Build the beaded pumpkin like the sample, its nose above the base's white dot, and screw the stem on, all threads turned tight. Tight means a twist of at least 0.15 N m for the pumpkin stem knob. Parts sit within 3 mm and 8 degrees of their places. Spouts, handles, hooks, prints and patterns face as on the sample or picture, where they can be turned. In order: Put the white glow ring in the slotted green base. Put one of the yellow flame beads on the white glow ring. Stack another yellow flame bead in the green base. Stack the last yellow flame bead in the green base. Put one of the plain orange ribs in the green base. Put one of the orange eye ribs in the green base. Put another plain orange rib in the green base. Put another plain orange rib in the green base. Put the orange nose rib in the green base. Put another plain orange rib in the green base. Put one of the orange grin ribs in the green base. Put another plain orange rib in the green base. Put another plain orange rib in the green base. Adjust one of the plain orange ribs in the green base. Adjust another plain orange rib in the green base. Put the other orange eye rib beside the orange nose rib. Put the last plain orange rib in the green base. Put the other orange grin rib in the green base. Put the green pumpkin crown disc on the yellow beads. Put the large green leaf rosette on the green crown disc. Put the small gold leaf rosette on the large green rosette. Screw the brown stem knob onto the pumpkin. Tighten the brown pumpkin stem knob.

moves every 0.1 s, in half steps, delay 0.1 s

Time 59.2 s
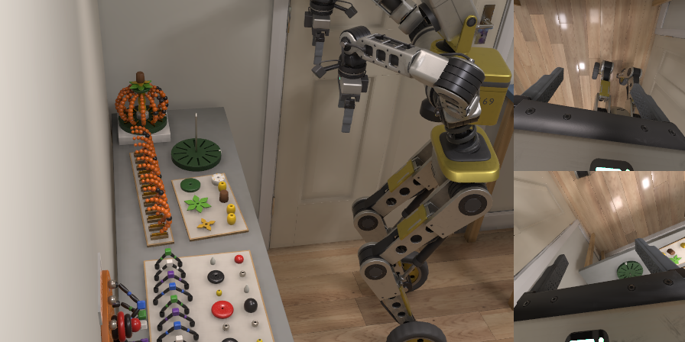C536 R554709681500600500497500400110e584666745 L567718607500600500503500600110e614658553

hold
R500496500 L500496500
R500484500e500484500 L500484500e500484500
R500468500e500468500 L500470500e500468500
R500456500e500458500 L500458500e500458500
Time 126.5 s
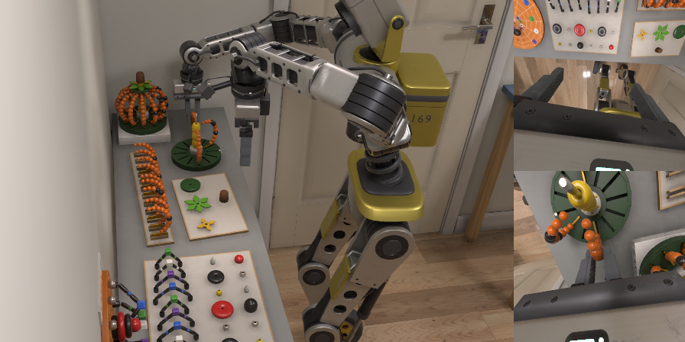C536 R464768675503599487402500481014e531698700 L503689528500600500498500600110e553629477

R500518500498502504500
R500512500498500504500
hold
R500498500
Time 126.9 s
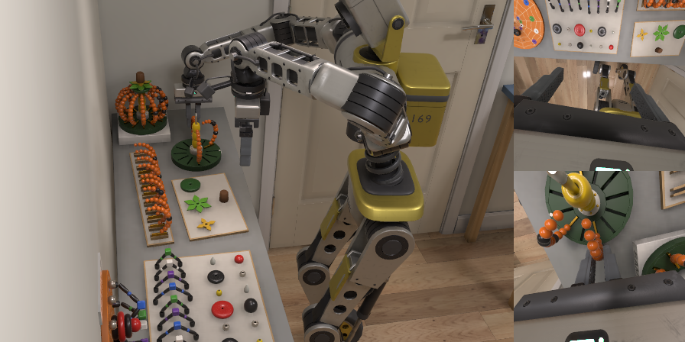C536 R464772675501599486402498482014e532699700 L503689528500600500498500600110e553629477

hold
R500500500500500500510
R500500500500500500509
hold
hold
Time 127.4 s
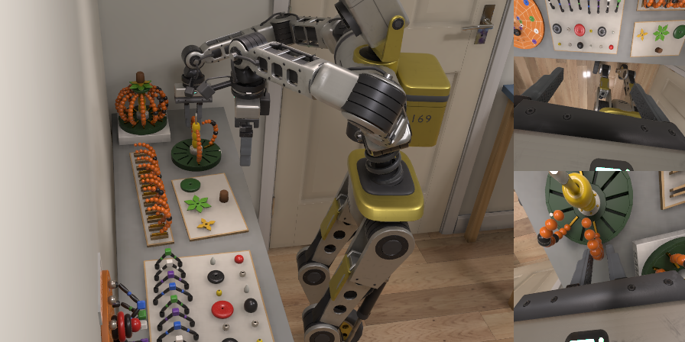C536 R464771675500599486402498482023e532699700 L503689528500600500498500600110e553629477

R500498500
R500486500
R500470500
R500448500
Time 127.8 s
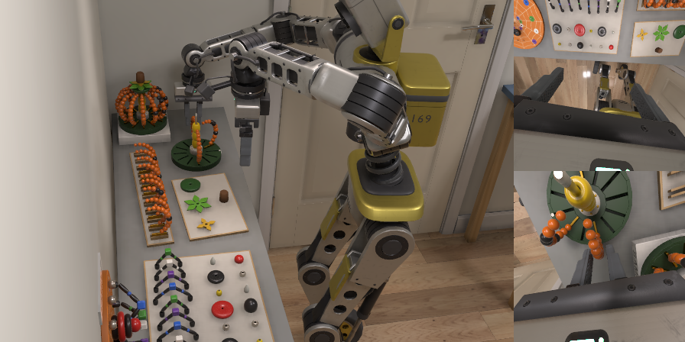C536 R464769675500599486402498482023e532699700 L503689528500600500498500600110e553629477

R501430498498504499500
R500424491499520497500
R499432484501536498500
R488452464501548498500
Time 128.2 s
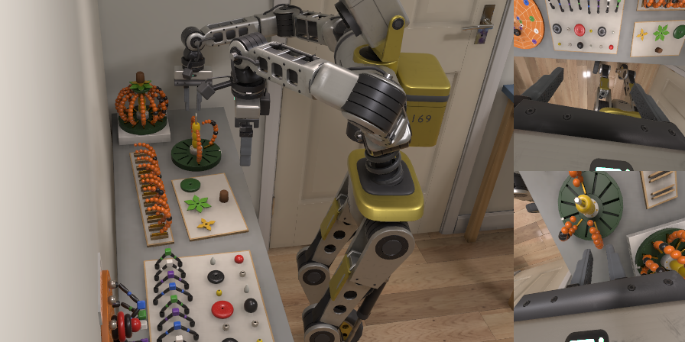C536 R464755673500599485400498492023e533694702 L503689528500600500498500600110e553629477

R475470449500556496500
R462490434498566495500
R454502428498574495500
R451512424497578497500
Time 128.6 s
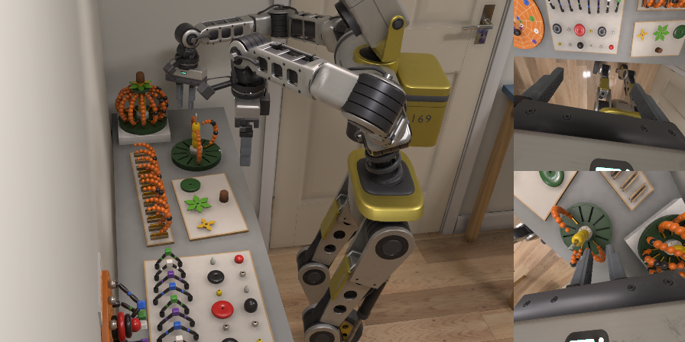C536 R458749662496599486407501536023e528694699 L503689528500600500498500600110e553629477

R449516425497578497500
R448518427497578497500
R450518428496576498500
R453518430498568499500
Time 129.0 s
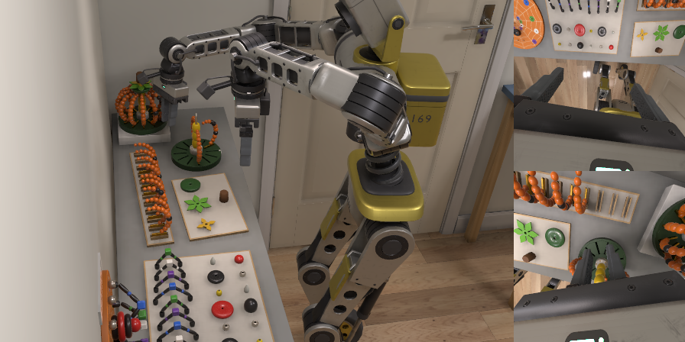C536 R447753645492599488442505581023e517698687 L503689528500600500498500600110e553629477

R460518435498556499500
R470514451498536499500
R483510470
R493504486499504502500
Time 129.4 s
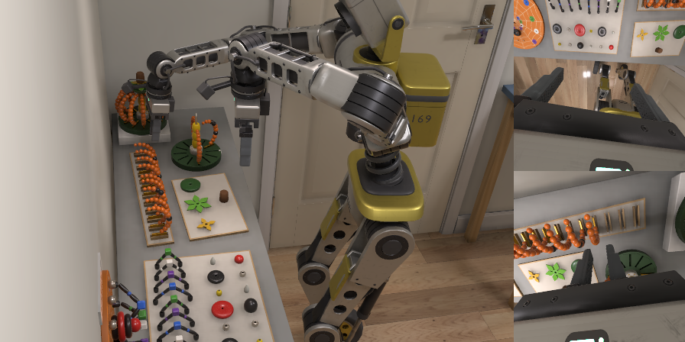C536 R439756633489599490473506596023e509700674 L503689528500600500498500600110e553629477

hold
R500500500
hold
R500504500
R501514498
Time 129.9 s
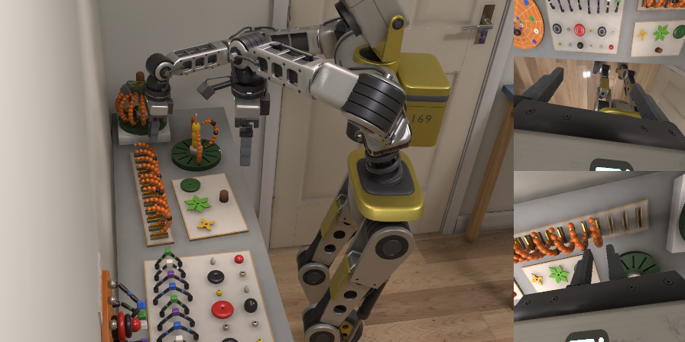C536 R439757632488599490474506596023e509700673 L503689528500600500498500600110e553629477

R500530496
R500548496
R500558496
R501550498
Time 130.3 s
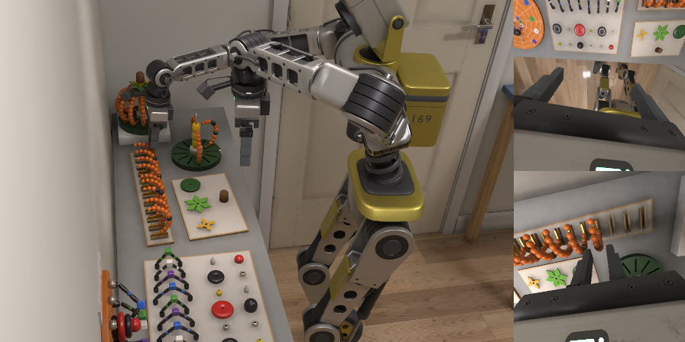C536 R439763631488599490474506596023e509703671 L503689528500600500498500600110e553629477

R501538498
R501520498500500500500
hold
hold
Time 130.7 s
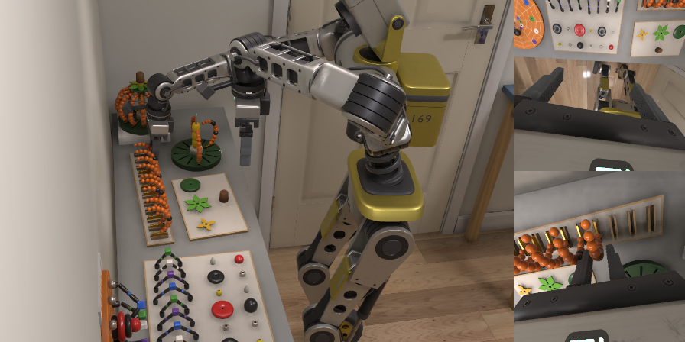C536 R439771631488599490474507596023e509706669 L503689528500600500498500600110e553629477

R499498502500500500477
hold
R500500500
R500500500
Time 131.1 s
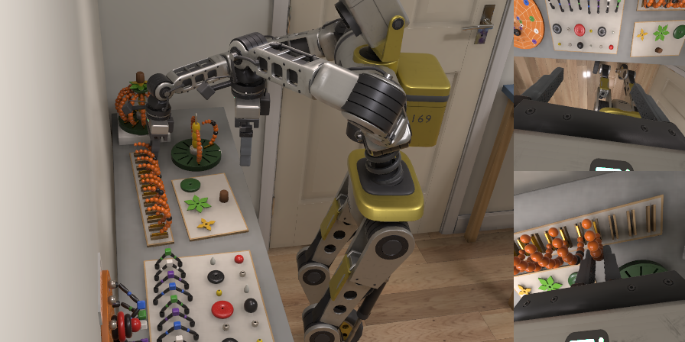C536 R439771631488599490474507596014e509706669 L503689528500600500498500600110e553629477

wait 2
R500486500
R499472502500498500500
R500462504500486500500
R503460508500468500500
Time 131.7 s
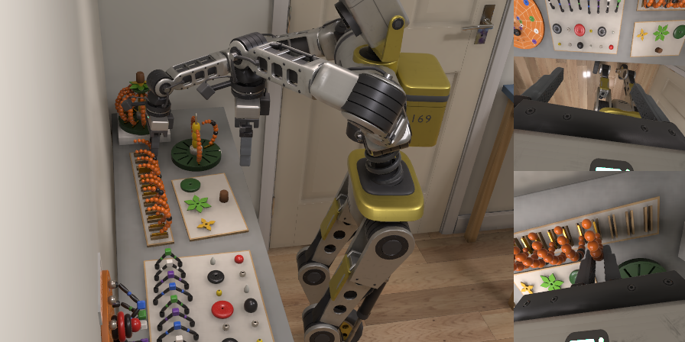C536 R439767631488599490472506596014e509705670 L503689528500600500498500600110e553629477

R506468516500448500500
R509482524502430501500
R512494527502422501500
R513502530502422501500
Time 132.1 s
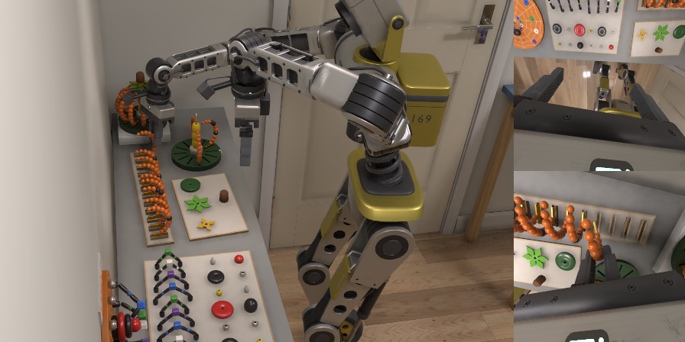C536 R440762634492599487440506580014e509701673 L503689528500600500498500600110e553629477

R512508532502422501500
R511508529501422503500
R512506532501422503500
R512504532501422503500
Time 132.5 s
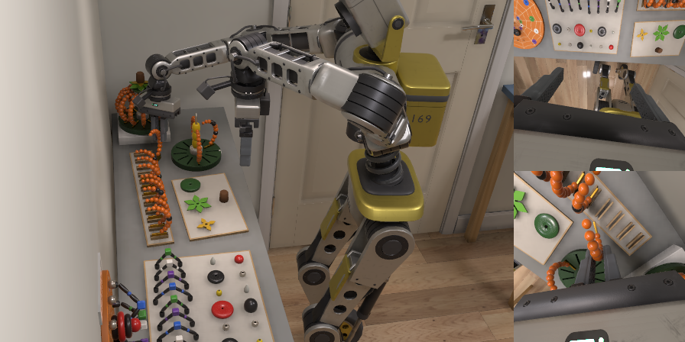C536 R443763641500599485404504527014e510700675 L503689528500600500498500600110e553629477

R512504532499422502500
R512502532499420502500
R513502533501420503500
R512502532499422502500
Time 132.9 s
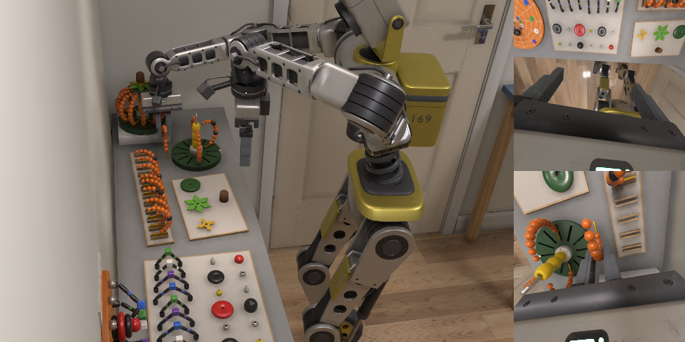C536 R446764649507599487405502469014e510699677 L503689528500600500498500600110e553629477

R512502532500422500500
R513502535500422500500
R512502536499422502500
R512504536497428501500
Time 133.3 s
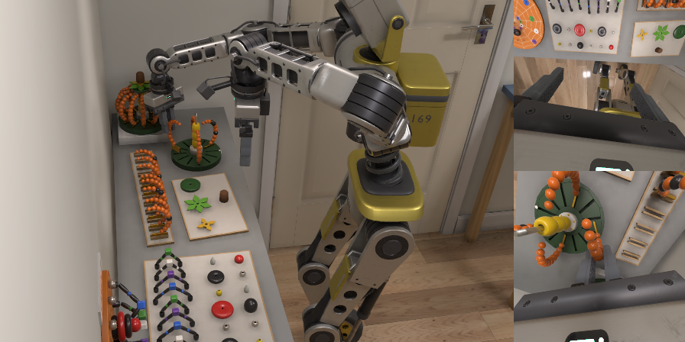C536 R448764656512599492438501421014e510698678 L503689528500600500498500600110e553629477

R510506531497448501500
R508506526500470500500
R505504513
R503502503500496500500
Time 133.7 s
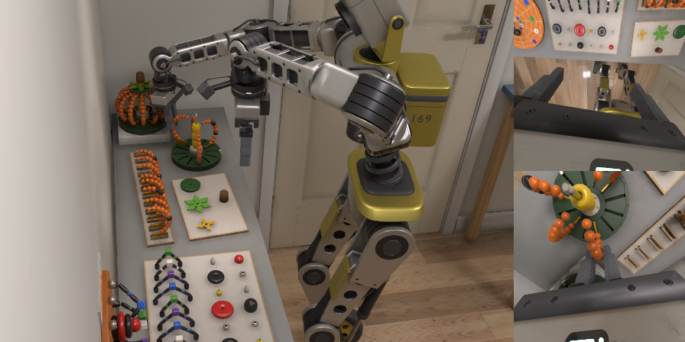C536 R450765662514599496468500405014e512697680 L503689528500600500498500600110e553629477

hold
hold
R498506499
R499512497
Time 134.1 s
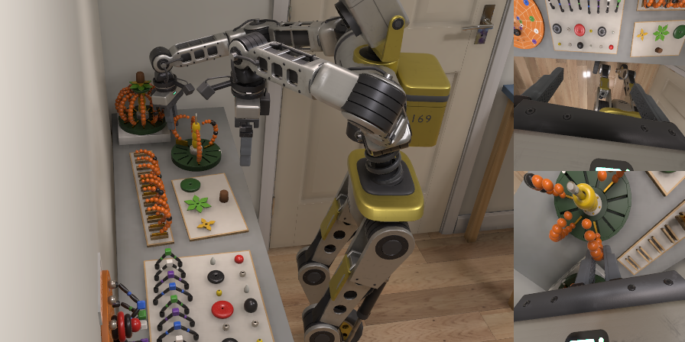C536 R450766662513599496468500405014e512697681 L503689528500600500498500600110e553629477

R499516497
R500518500
R500520500497500501500
R500520500
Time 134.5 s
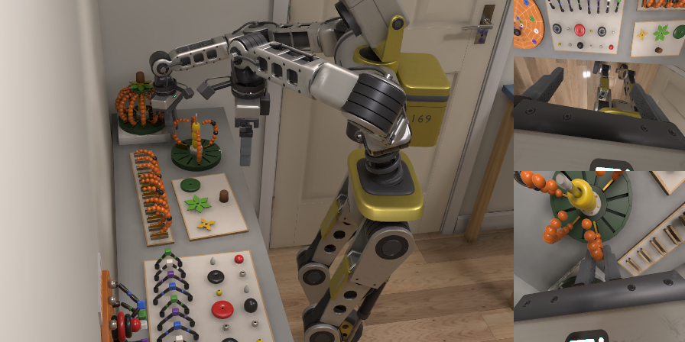C536 R450769662513599495468500405014e512698679 L503689528500600500498500600110e553629477

R500512500497500501500
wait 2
R500498500500500500510
R500498500500500500509
hold
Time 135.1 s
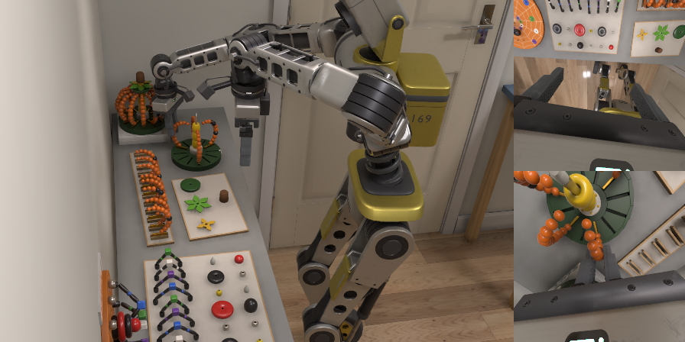C536 R450771662513599494468499405014e512700679 L503689528500600500498500600110e553629477

R500500500
hold
hold
R500498500
R500484500
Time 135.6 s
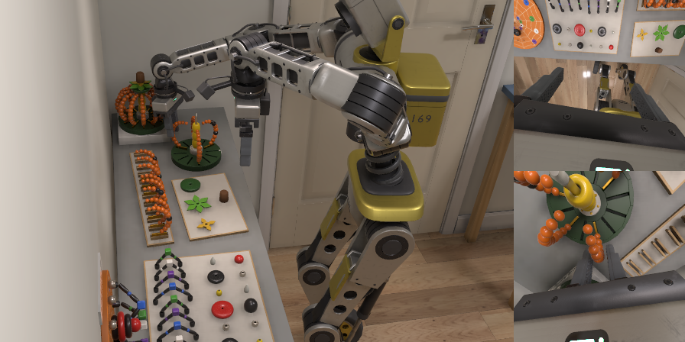C536 R450771662513599494468498405023e512700679 L503689528500600500498500600110e553629477

R500466500500502500500
R500446500500504500500
R498432499500510500500
R497434497500536500500
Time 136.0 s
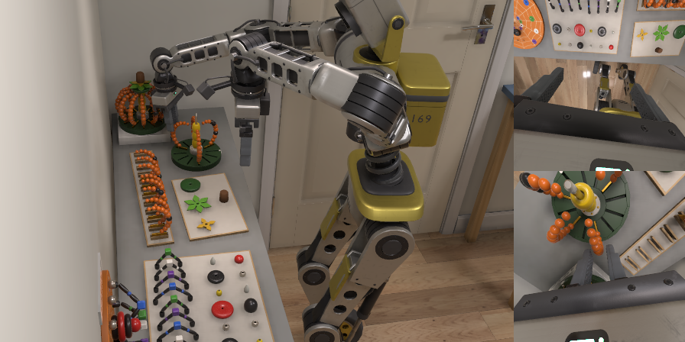C536 R450764662513599494467498406023e512697681 L503689528500600500498500600110e553629477

R494444489501562498500
R490462478501576498500
R488480464501580498500
R489494457502582496500
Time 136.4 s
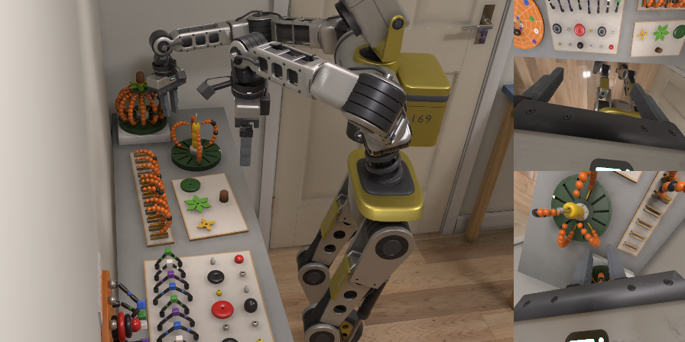C536 R449752660510599490433499426023e513693684 L503689528500600500498500600110e553629477

R491502454502584496500
R491506454501584498500
R491508454501584498500
R491508454499584497500
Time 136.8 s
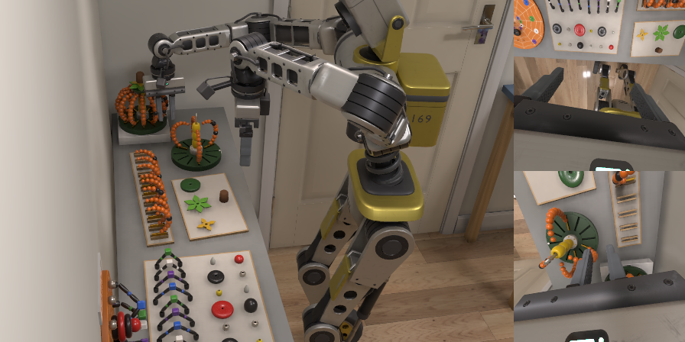C536 R447752650504599487402501479023e512694682 L503689528500600500498500600110e553629477

R491508454499584497500
R492508456499584497500
R492506455499584497500
R491506454499584497500
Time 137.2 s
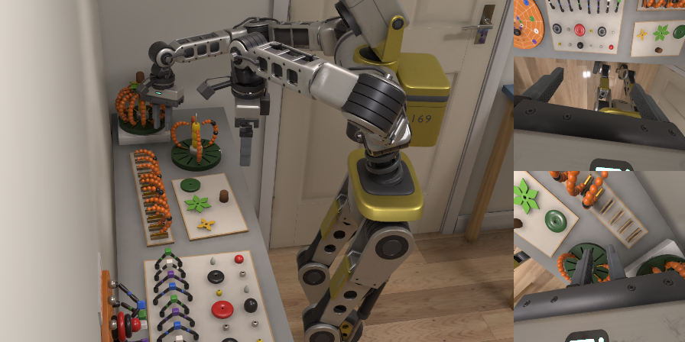C536 R445754640498599486408503540023e511696679 L503689528500600500498500600110e553629477

R490506456498584499500
R490508456496582498500
R488508455496576498500
R491508458498554499500
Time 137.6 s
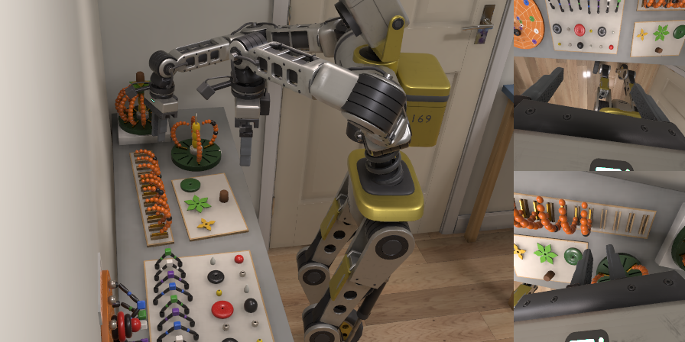C536 R443755630491599488449506586023e509698675 L503689528500600500498500600110e553629477

R493508468500528500500
R495506482500510500500
hold
R500500500
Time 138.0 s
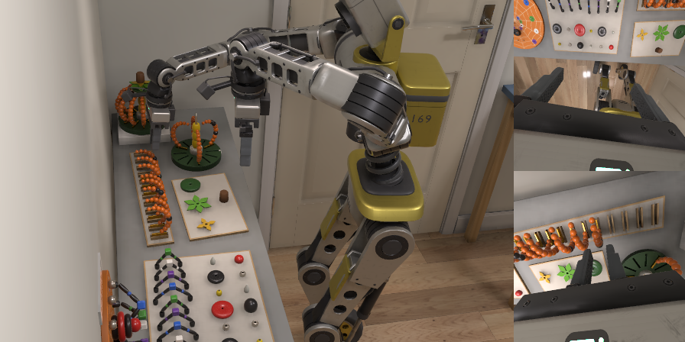C536 R441757623488599490473506596023e507700669 L503689528500600500498500600110e553629477

R502500501500500500500
hold
R500502500
R500514500
R502530496
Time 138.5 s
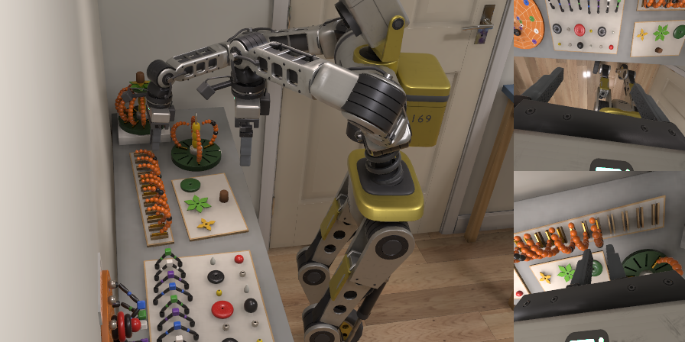C536 R441757623488599490473506596023e507700670 L503689528500600500498500600110e553629477

R502548496500502500500
R499556497
R501552498
R501536498
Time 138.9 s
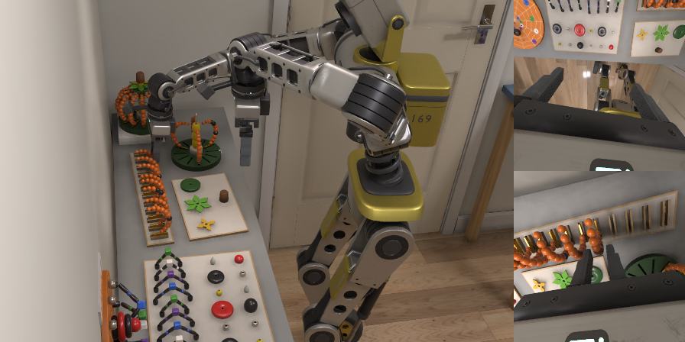C536 R441768623489599490474506596023e508703667 L503689528500600500498500600110e553629477

R500520500
hold
hold
R499500502500500500477
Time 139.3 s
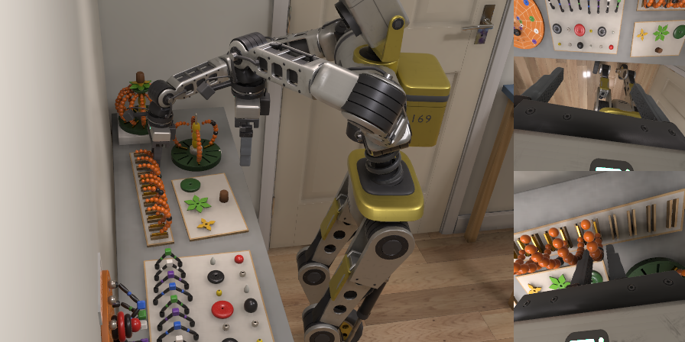C536 R441771622488599490474506596023e508705666 L503689528500600500498500600110e553629477

hold
hold
R500500500
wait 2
R499486502
R501470503
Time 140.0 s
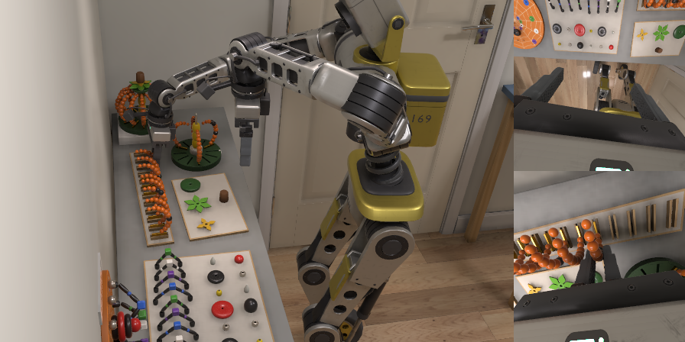C536 R441771622488599490474507596014e508705666 L503689528500600500498500600110e553629477

R506450505
R519436507
R542422513498500499500
R568414520
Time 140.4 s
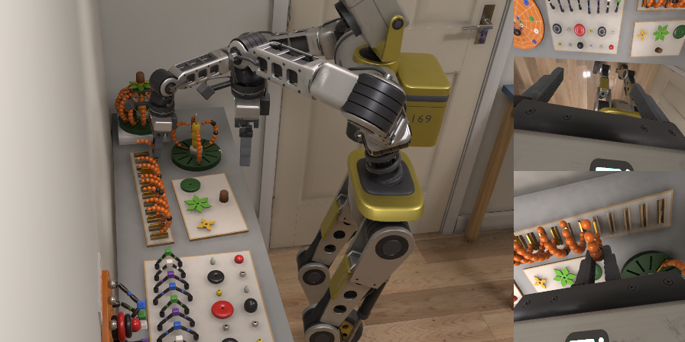C536 R443762624488599490474506596014e508702671 L503689528500600500498500600110e553629477

R589420528
R601432529503502499500e548484573
R609446531
R615462533503502499500
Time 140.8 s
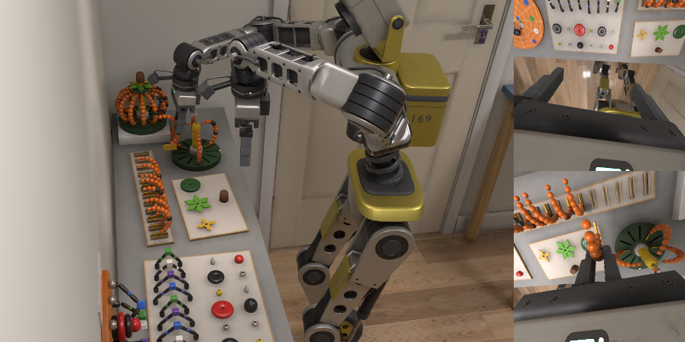C536 R461744629487599491475506597014e517697687 L503689528500600500498500600110e553629477

R612482539503504499500
R601502543503504497500
R579526548503502497500
R553546553503502499500
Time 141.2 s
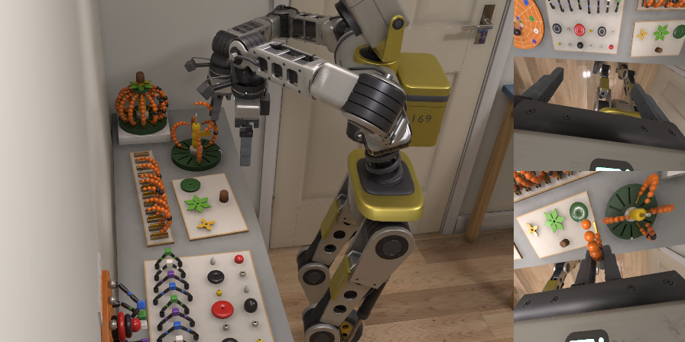C536 R482739636486599493477504597014e531694701 L503689528500600500498500600110e553629477

R523568564503504499500
R502582572504504500500
R486582568
R476570557502502501500
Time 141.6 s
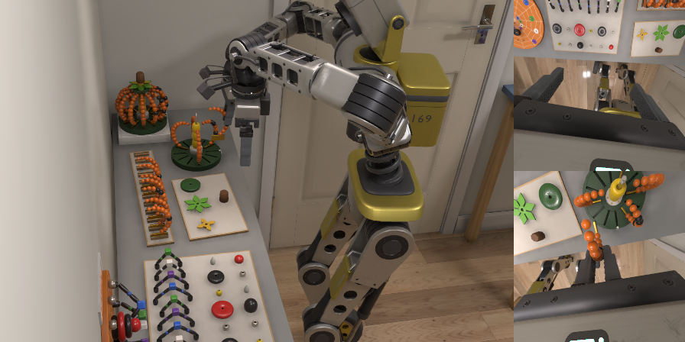C536 R490753651487599496479501598014e544693708 L503689528500600500498500600110e553629477

R478550538
R486532520
R494516508502500501500
hold
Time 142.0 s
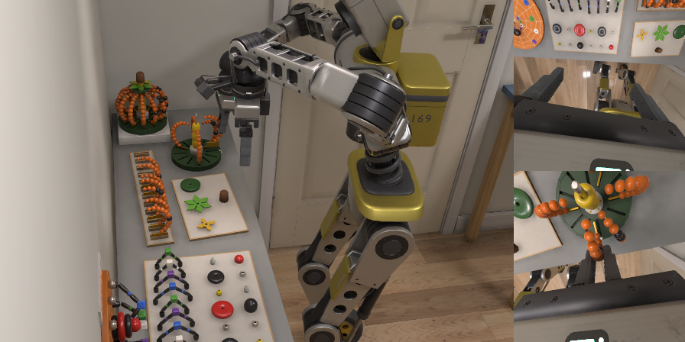C536 R486765660487599497480501598014e546695709 L503689528500600500498500600110e553629477

hold
hold
hold
R500506500
R500512500
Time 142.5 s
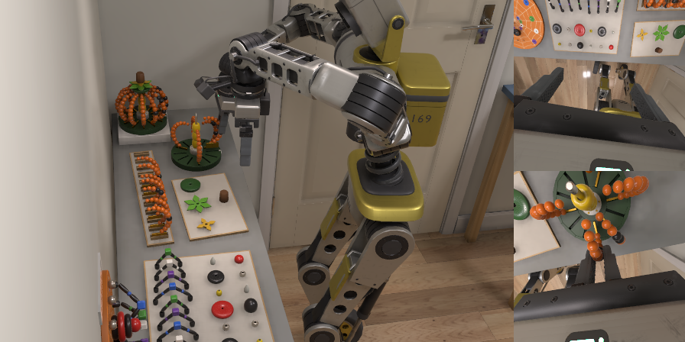C536 R486766660487599497480500598014e546695709 L503689528500600500498500600110e553629477

R501516498
R500518500
R500520500
R500518500
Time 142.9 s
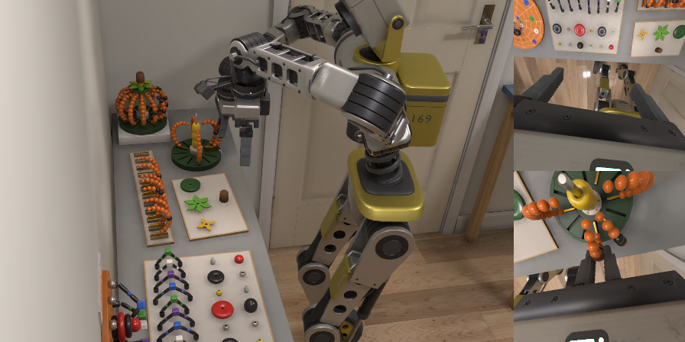C536 R486769660487599498480500598014e545696708 L503689528500600500498500600110e553629477

R500512500
R500504500
hold
hold
R500500500500500500510
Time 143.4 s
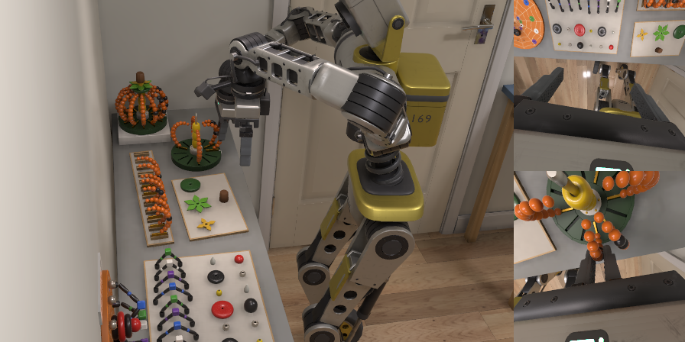C536 R486771660487599498480500598014e545697708 L503689528500600500498500600110e553629477

R500500500500500500509
hold
hold
R500490500
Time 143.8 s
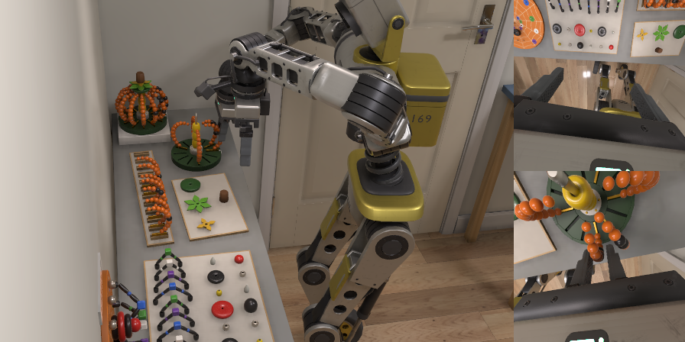C536 R486771660487599498480500598023e545697708 L503689528500600500498500600110e553629477

R500476500
R500454500
R501432498
R493426492
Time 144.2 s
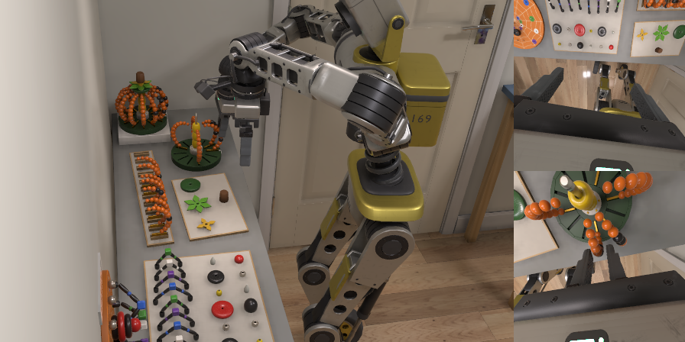C536 R486766660487599498480500598023e546695709 L503689528500600500498500600110e553629477

R481440484
R461462464498498499500e458506481
R439482441496498498500e430518461
R421494419496496500500
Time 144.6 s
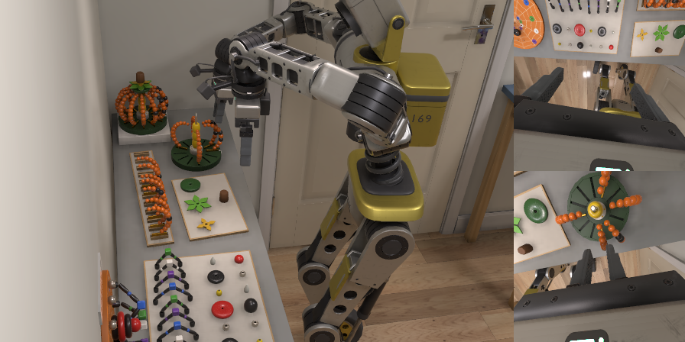C536 R482753656487599497480500598023e541694707 L503689528500600500498500600110e553629477

R409498407496494500500
R407502402496494500500
R406506399496494500500
R410510403496496500500
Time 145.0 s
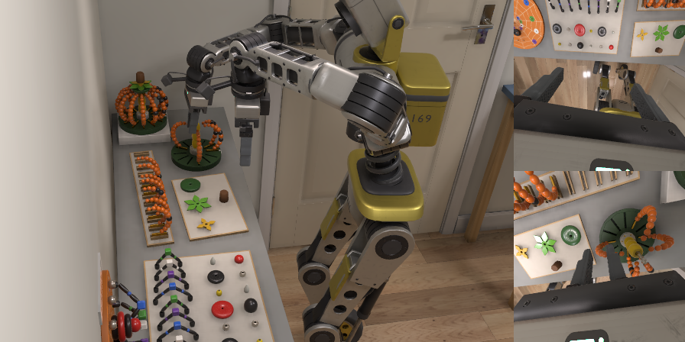C536 R463752637488599493476504597023e522700691 L503689528500600500498500600110e553629477

R419514414496496500500
R436516433
R458516456
R477512478
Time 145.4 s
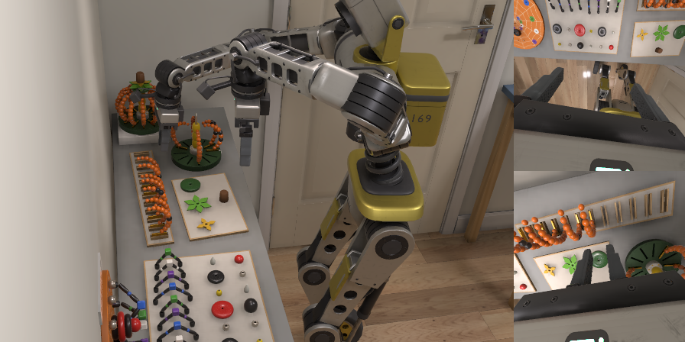C536 R448755620489599490473507596023e508701670 L503689528500600500498500600110e553629477

R490506493
hold
R500500500
hold
